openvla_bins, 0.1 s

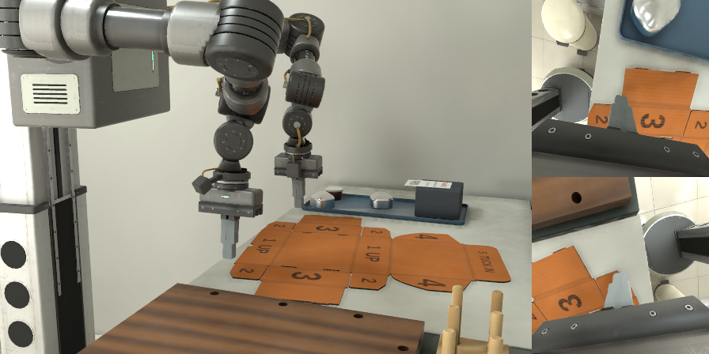R -68 140 1108, -4 99 11, -93 -8 36, 0. L 83 64 1486, 3 95 30, 93 8 -36, 0. Base. Camera 410, 0 -98 -20

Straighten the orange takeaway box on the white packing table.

132 132 124 128 123 127 0 123 131 129 128 121 127 0 128 128 128
